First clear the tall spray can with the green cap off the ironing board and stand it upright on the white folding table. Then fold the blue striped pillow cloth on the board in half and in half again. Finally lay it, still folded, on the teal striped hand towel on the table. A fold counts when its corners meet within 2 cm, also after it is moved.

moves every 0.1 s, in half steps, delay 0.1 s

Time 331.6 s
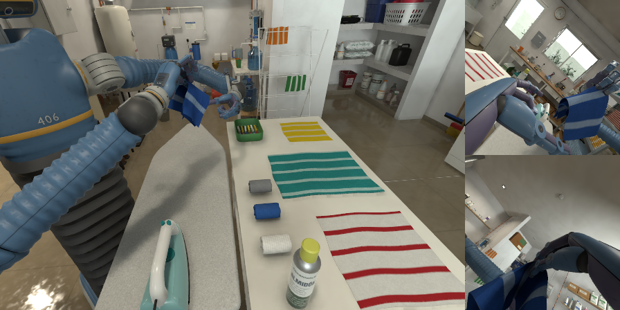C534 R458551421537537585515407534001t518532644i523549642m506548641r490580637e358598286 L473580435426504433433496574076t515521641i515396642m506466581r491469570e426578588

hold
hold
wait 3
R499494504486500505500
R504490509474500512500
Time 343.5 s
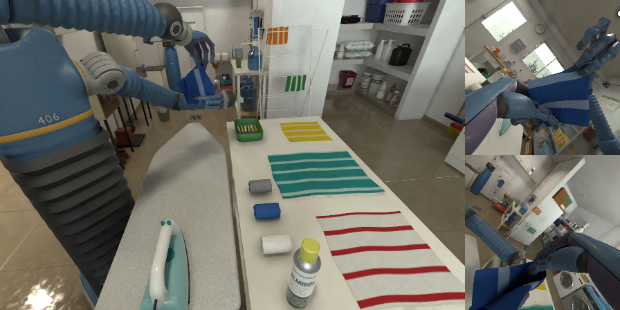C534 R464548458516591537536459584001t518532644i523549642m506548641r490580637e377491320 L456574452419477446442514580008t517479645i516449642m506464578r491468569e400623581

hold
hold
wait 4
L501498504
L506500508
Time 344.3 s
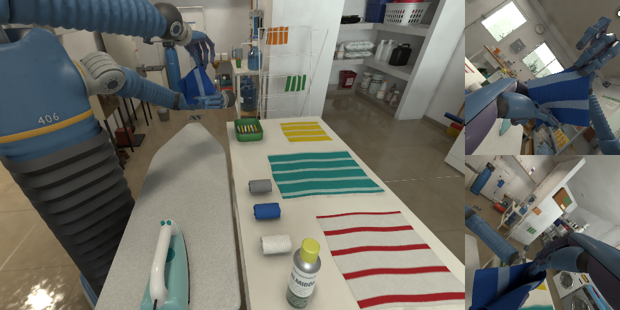C534 R464548458516591537536459584001t518532644i523549642m506548641r490580637e377491320 L456574452419477446442514580008t517479645i516449642m506464578r491468569e400623581

L508502510
L508502510
L508502510
L506500508
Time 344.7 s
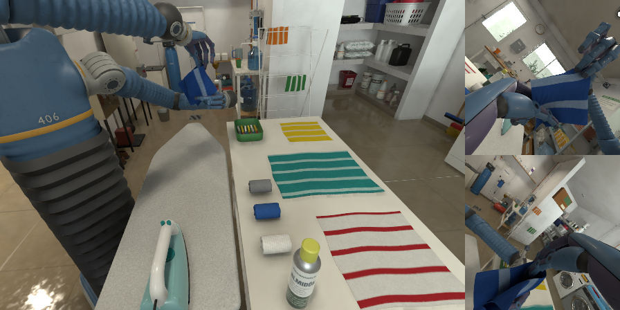C534 R464548458516591537536459584001t518532644i523549642m506548641r490580637e377491320 L458575454419477446442514580008t517479645i516449642m506464578r491468569e400623581

L503498505
hold
hold
hold
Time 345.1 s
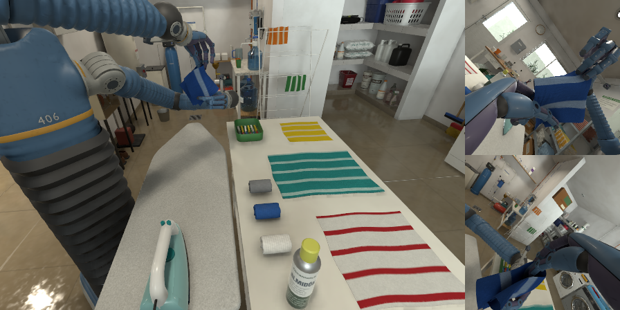C534 R464548458516591537536459584001t518532644i523549642m506548641r490580637e377491320 L459575455419477446442514580008t517479645i516449642m506464578r491468569e400623581

Lt496512499
Lt497506501
Lt497506501
Lt497506501
Lt497508500
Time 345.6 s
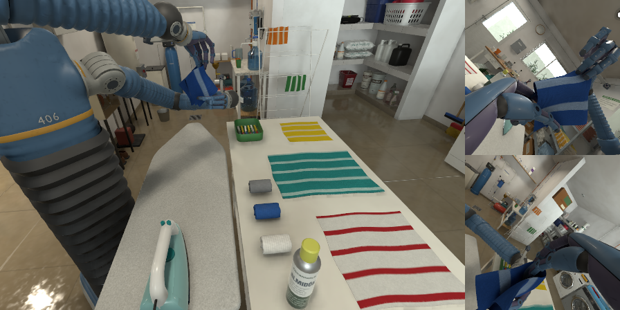C534 R464548458516591537536459584001t518532644i523549642m506548641r490580637e377491320 L459575455419477446442514580013t516485646i516449642m506466579r491468569e400623581

Lt497509500
Lt497511499
Lt497512498
Lt498513497
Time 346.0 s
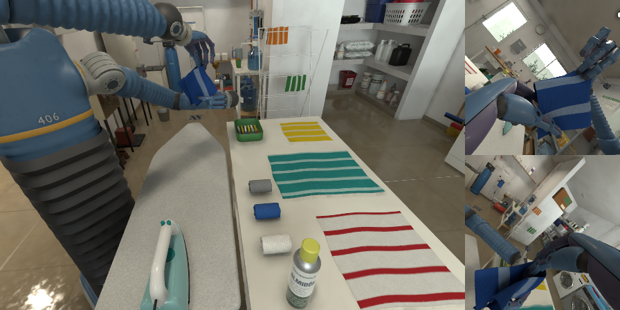C534 R464548458516591537536459584001t518532644i523549642m506548641r490580637e377491320 L459575455419477446442514580024t513496646i516449642m506465580r491468569e400623581

hold
hold
hold
hold
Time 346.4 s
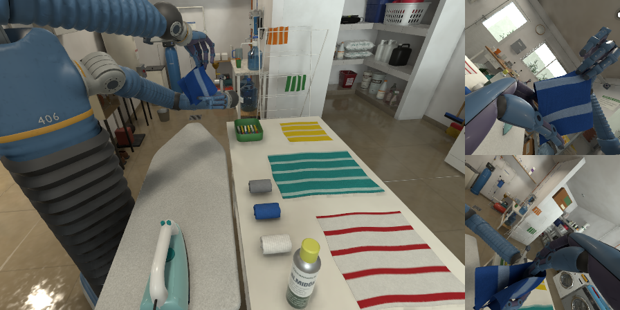C534 R464548458516591537536459584001t518532644i523549642m506548641r490580637e377491320 L459575455419477446442514580037t511509643i516449642m506465580r491468569e400623581

hold
hold
hold
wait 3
L500498498t504484501i499476500m500500501r500500502
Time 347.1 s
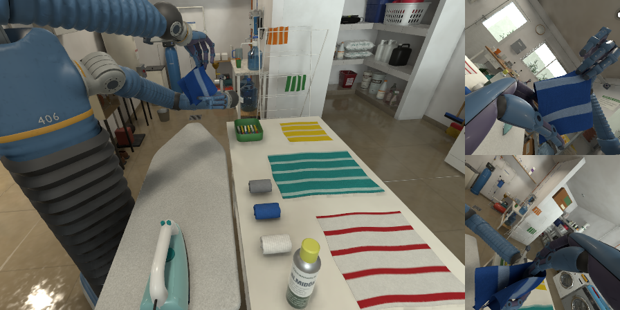C534 R464548458516591537536459584001t518532644i523549642m506548641r490580637e377491320 L459575455419477446442514580037t511509643i516449642m506465580r491468569e400623581

L505498497t504488500i499475500
L507498498t504494500i500477500
L507498498t501505499i500484500
L505498497t500509498i500486500
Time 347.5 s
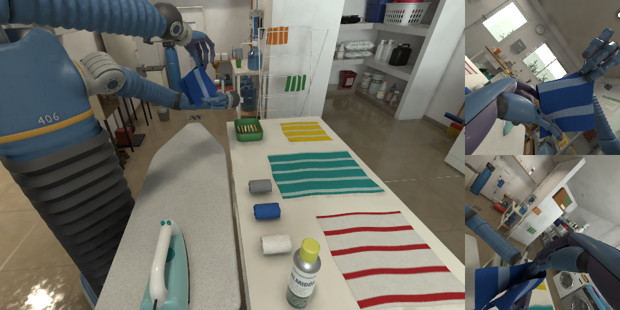C534 R464548458516591537536459584001t518532644i523549642m506548641r490580637e377491320 L461576454419477446442514580043t515500643i515420642m506465580r491468571e402622580

L505496497t500510499i500487500
L507496498t500509501i500489500
L508498500t500510500i500490500
R496496499500502500500 L518502511t500509500i500490500
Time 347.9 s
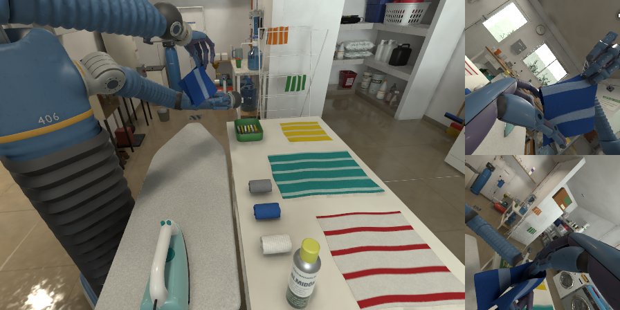C534 R464548458516591537536459584001t518532644i523549642m506548641r490580637e377491320 L463576454419477446442514580060t515510643i515405643m506465581r491468571e403622580

R496496499500504500500 L533506523t500512497i500490500
R496496499500508498500 L556512539t500512496i500489500
R497498497502510499500 L572518549e523500489
R499500489502512499500 L581518549502498500500e530496489
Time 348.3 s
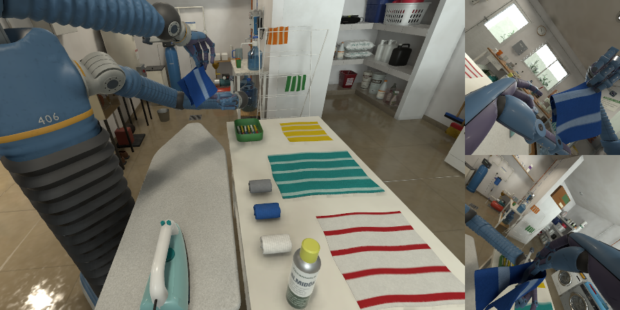C534 R464548458518591537540459582001t518532644i523549642m506548641r490580637e375486322 L475579462419477446442514580083t515526639i515390643m506465581r491468571e407621579

R501504478502518499500 L578512542504494501500
R500506475502526499500 L555504526510490502500
R498506475501532496500 L530494512514486501500
R497506472501536494500 L514488503514482501500
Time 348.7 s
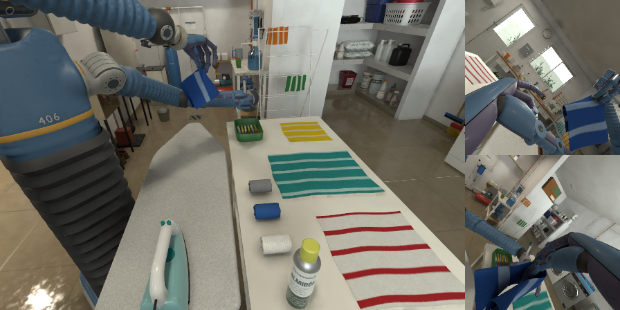C534 R466550453525590535553457573001t518532644i523549642m506548641r490580637e366470329 L488582468424479439436508577085t515527639i515389643m506465581r491468571e410617581

R500508467501540494500e446394608 L509488498514482501500
R506510460501540494500 L505490497510488502500
R512514453501540496500e467436601 L501494496
R512514451501540496500e474452595
